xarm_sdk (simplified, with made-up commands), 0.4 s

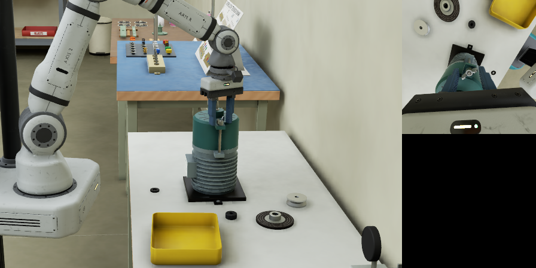R 514 169 969, 0 0 -100, -83 -55 0, 43. Base. Camera 558 -1609 1531, -5 95 -32, 100 6 3
arm.set_servo_cartesian([513.7, 168.6, 969.4, -179.9, -0.2, -56.6])
arm.set_gripper_position(332)
base.move(0.0, 0.0, 0.0)

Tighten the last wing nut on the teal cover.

arm.set_servo_cartesian([513.7, 168.5, 969.8, -179.8, -0.2, -6.8])
base.move(-0.1, 0.0, 0.0)
